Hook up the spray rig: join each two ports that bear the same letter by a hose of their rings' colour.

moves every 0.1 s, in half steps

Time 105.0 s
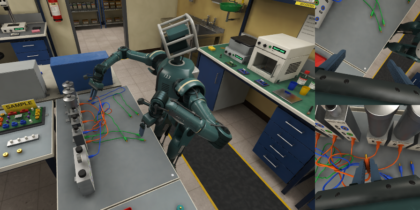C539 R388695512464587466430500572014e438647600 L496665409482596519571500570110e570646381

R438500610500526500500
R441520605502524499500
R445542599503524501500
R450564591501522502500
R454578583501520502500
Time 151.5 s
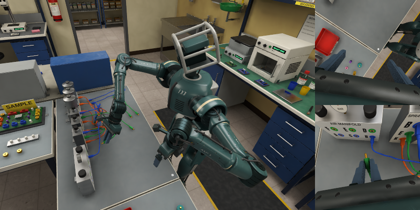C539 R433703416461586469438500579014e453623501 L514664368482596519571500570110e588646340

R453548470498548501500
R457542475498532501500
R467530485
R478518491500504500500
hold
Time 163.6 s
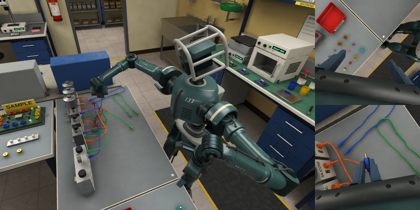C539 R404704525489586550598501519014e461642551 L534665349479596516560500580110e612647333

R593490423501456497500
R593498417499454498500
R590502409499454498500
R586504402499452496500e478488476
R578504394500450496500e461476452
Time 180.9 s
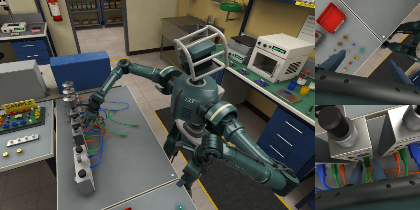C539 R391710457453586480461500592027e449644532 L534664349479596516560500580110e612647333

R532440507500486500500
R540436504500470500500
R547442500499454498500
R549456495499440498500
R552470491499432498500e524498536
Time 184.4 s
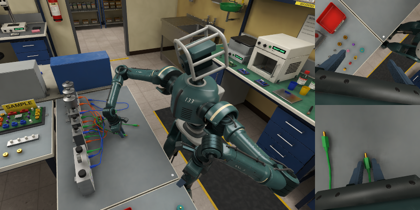C539 R450733457531595500501500400023e446651525 L534664349479596516560500580110e612647333

R500506500
R500506500500500500477
hold
hold
hold
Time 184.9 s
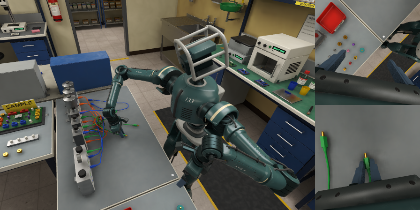C539 R450733457531595500502499400014e446652524 L534665348479596516560500580110e612647333

hold
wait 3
R501490502
R500470500500502500500
R499442492498506501500
R500426487500512500500
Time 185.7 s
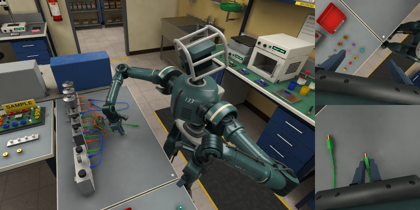C539 R450725456531595499499499400014e447650526 L534664349479596516560500580110e612647333

R495420476501526497500
R493424464500542496500e501472502
R492436450499558496500e499476498
R491450441499566496500e499480492 Le502500499
R491472441498570494500e497486486
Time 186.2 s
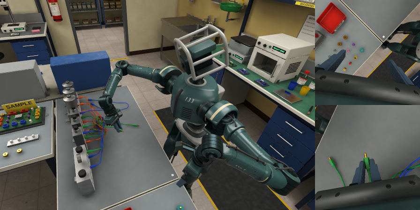C539 R448709445530594484455499411014e447643526 L534665349479596516560500580110e612646333

R489486440496572495500
R489496440497572497500
R489498442497570497500
R487500443495570498500
R485500442493572498500
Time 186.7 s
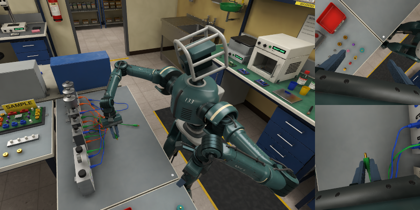C539 R445708430517592465410499456013e446642522 L534664349479596516560500580110e611647333

R486500443496572500500e493486469
R486498443496572500500e493478462
R484498444494572500500e493476458
R484500446494572500500
R485498448494572502500
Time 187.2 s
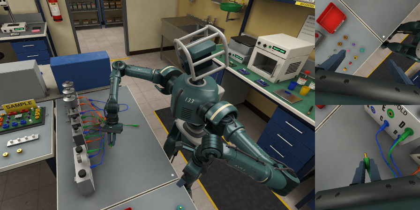C539 R441708415491590458402499519013e444638512 L534664349479597516560500580110e612646333

R483498449494572502500
R484498451494570502500
R486500456494564502500
R490500467496548501500
R492500477496534501500e504494458
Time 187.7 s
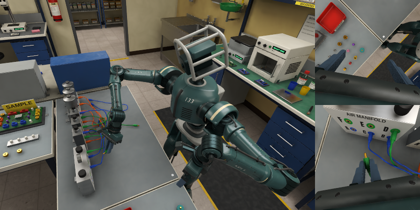C539 R437708404469588465425500566013e443637495 L534665349479597516560500580110e612646333

R496498489498518501500e502494478
hold
hold
hold
R499502492500510500500
R496506484498522501500
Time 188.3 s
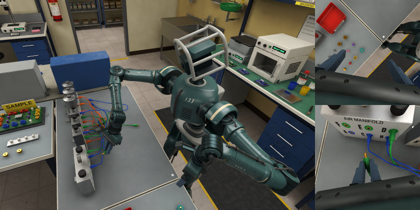C539 R437708403466588467430500571013e444637492 L534664349479596516560500580110e612646333

R492510471497538503500
R487514464497548503500
R480520463497544503500
R473522467499532503500e514514446
R475520477498516501500
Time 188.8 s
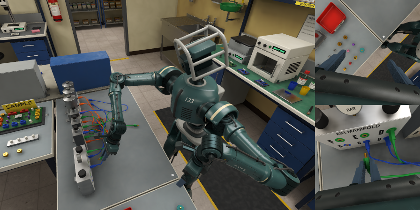C539 R432712396455587479457499590013e446641477 L534665349479597516560500580110e612646333

R481512484
R490506491
hold
hold
R485498495499502498500
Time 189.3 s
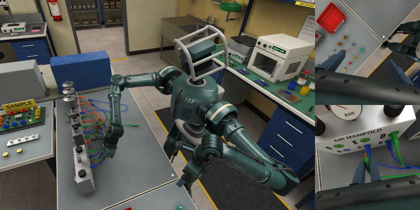C539 R429714394455587480459500591013e447642476 L534664349479596516560500580110e612646333

R469494492500504496500
R467496491
R475498490
R481498488
R483498487
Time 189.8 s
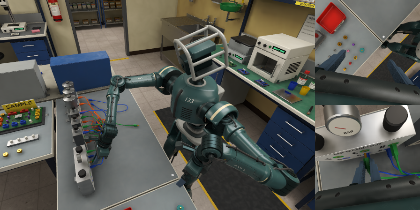C539 R422713393456588481461500592013e447643474 L534664349479596516560500580110e612646333

R481500488
R479500489498500501500
R470502483495498508500
R468502482494498513500
R463500482499502498500
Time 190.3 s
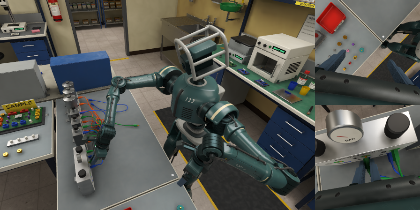C539 R420713392454587481460499592013e447644473 L535664349479596516560500580110e612646333

R460496478505506485500e512504470
R460498478499502496500e508498480
R466502483489498517500
R481500490489498517500
R496500495494500507500
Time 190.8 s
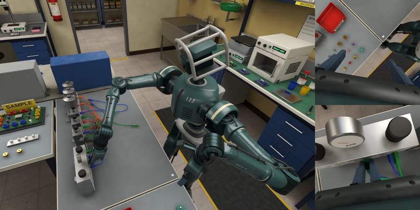C539 R418713391457589483461499592012e448644471 L535664349479596516560500580110e612646333

R500498496
R500498496
hold
hold
R486500490495498510500
R473502484492496514500
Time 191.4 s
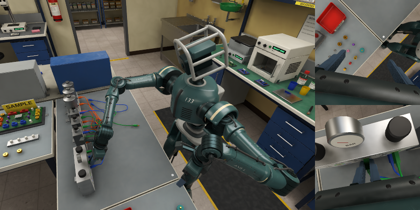C539 R418713391456588482461499592012e448644472 L534664349479596516560500580110e612646333

R466498483498500501500
R463496480502504489500
R460498478497504499500
R461502480489500517500
R479500489e496490508
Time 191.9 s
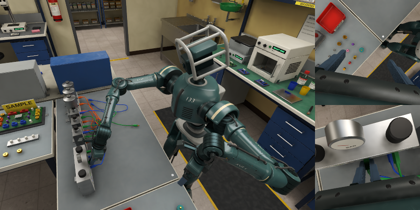C539 R418713391459590484461499592012e449645471 L535664350479596515560500580110e612646333

R496500495493500509500e496486508
R500498496
R500498496497500503500
hold
hold
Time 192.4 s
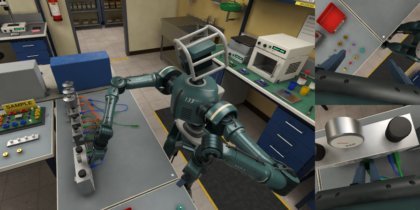C539 R418713391457588482461500592012e448643472 L534664349479596516560500580110e612646333

R500500496498500501515
hold
R500500496500500500500
R500500500
R505490502
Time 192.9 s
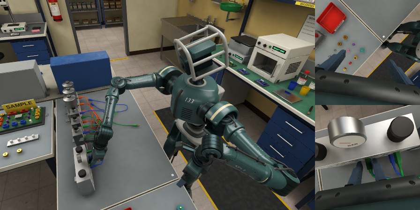C539 R419713390457589482461500592027e448643472 L534665349479596516560500580110e612646333

R511474507
R517454517498502501500
R518440532500506500500
R509434554500510500500
R499438577500514500500e489454568
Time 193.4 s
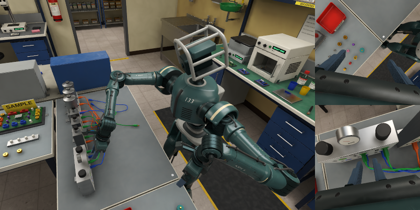C539 R422701397456588483465500594027e446636479 L534665349479596516560500580110e612646333

R488454600500518500500e489462585
R481470616500522500500e490476595
R473488623500526500500e494490600
R469498624502526499500e500496598
R465502624502526499500e506500596
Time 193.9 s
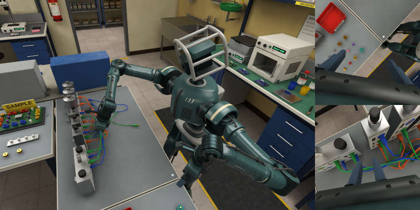C539 R417694426453588492484500599027e444630504 L534665349479596516560500580110e612646333

R463500625500526500500
R463502625500526500500
R463502625501526502500
R462500623503526501500e527510584
R461500621502526499500e530514581
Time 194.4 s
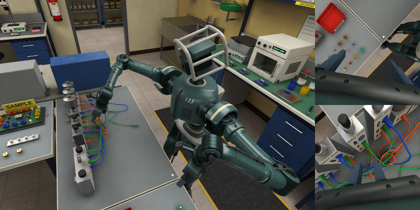C539 R407694459452588503507500600027e449633529 L534665349479596516560500580110e612646333

R461500621500526500500e535516577
R460502623501526502500
R460500623501526502500
R459500621503526501500
R459500621503526501500
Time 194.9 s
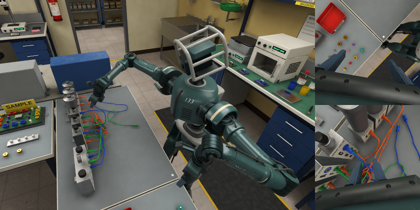C539 R396694491454587514530500595027e459639548 L534664349479596516560500580110e612647333

R459502621500526500500
R459508620500526500500e530510534
R456518617503524501500
R452532607503522501500
R454548600501522502500
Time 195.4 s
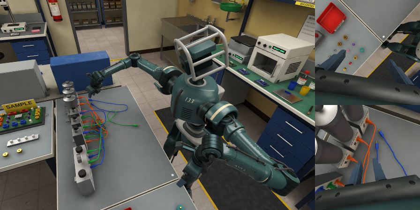C539 R385698521458587525550500586027e465643555 L534664349479596516560500580110e612646333

R459562585501520502500
R464568571501516502500
R474558550501512502500
R482540532501508502500
R492520514
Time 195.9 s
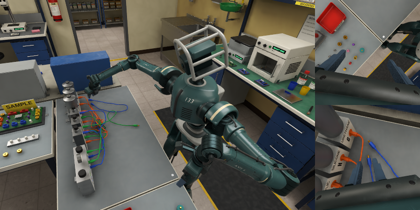C539 R376713538461587530562500579027e463645553 L534664349479596516560500580110e612646333

hold
hold
hold
R497518499500502500496
R497538499
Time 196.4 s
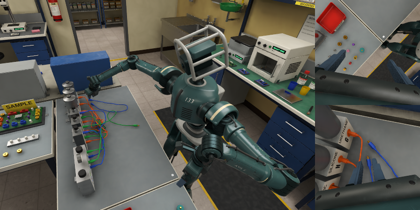C539 R376716539461587531563500578023e462645552 L534664349479596516560500580110e612646333

R496556500502502499500
R496564500502502499500
R497564499500502500500
R497554499500502500500
R500540500
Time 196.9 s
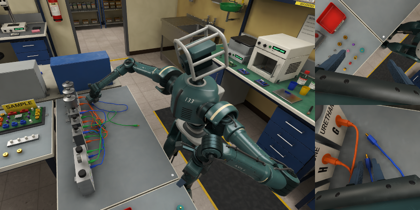C539 R375731538462587532564499577023e457649547 L534664349479596516560500580110e612646333

R500528500
R500514500
hold
hold
R500508500500500500477
hold
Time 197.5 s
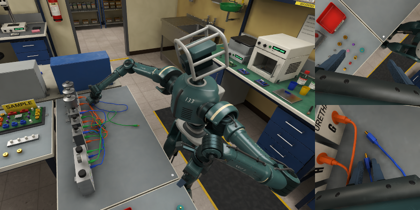C539 R375733538461586532564500577020e457650546 L534665349479596516560500580110e612646333

hold
hold
hold
hold
R503490501
R500472500500500500500
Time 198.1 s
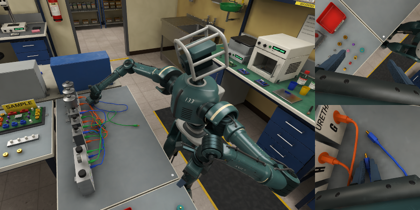C539 R375733538461586532564500577014e457650546 L534665348479596516560500580110e612646333

R497442497
R499424496
R505414492
R513410484500498500500
R529410470502492499500
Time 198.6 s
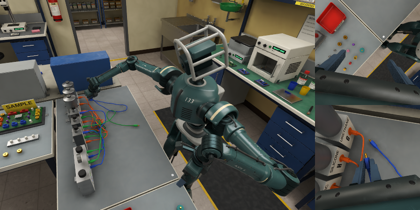C539 R376714536460586532563501577014e462646552 L534664349479596516560500580110e612646333

R545414454501488497500
R558430438499486498500
R569452428499484498500
R578478418500480500500
R583494408500478500500
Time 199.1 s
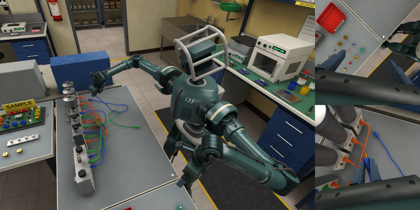C539 R392697520456586526552500586014e468646559 L534664349479596516560500580110e612646333

R584504403499478498500
R583506401499478498500
R580508398499476498500e480490480
R576508395499476498500e469480467
R573508392499476498500
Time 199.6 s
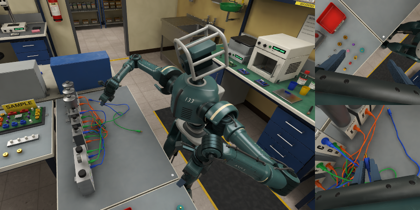C539 R413698494452586517533500594014e465644555 L534664349479596516560500580110e612646333

R569506392499476498500
R564506389499476498500
R558506385499476498500
R552506381500476500500e444476399
R547504378500476500500e450476393
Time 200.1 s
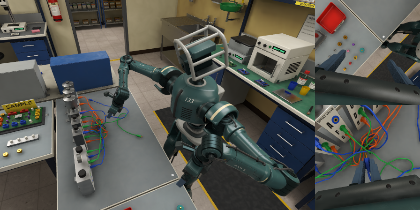C539 R429700465449586506512500599014e451639535 L534664349479597516560500580110e612646333

R541504379499476498500e460482387
R535506376499476498500e469490386
R528504374498476501500e479492384
R525504371498476501500e486496388
R521506373500476500500e496502386
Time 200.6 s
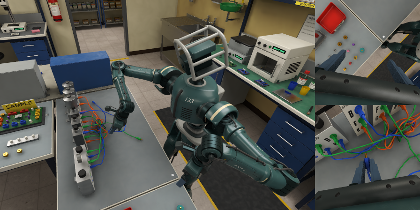C539 R438701432450586495490500600014e443635504 L534664349479597516560500580110e612646333

R515506373500478500500e502506397
R511510372498478501500e511512396
R509520375498478501500e516514405
R508536382498478501500
R504554390500480500500
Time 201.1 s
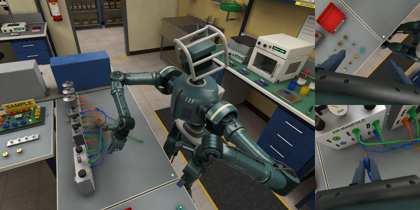C539 R442706400452586486471500596014e447639476 L534665349479597516560500580110e612646333

R498566403500482500500
R493574417498484501500
R484566438498488501500
R475552456e521534465
R473534474e515518477
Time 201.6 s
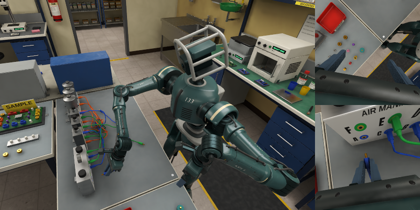C539 R439722379454586480460500592014e454651461 L534664349479597516560500580110e612646333

R478520487500498500500
R486508497
hold
hold
hold
R482494502497500503500
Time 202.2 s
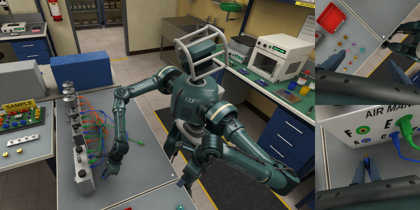C539 R437725378454586480459500591014e455653459 L534664349479596516560500580110e612646333

R467490502496500508500
R466492500
R475496494
R480500492
R482500492
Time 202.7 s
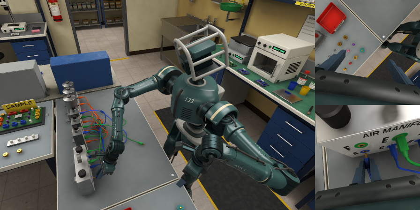C539 R429723377451585479460500591014e454653460 L534664349479596516560500580110e612646333

R479500491
R478500491498500501500
R471500490496498508500
R464502488494498513500
R463498486500502500500
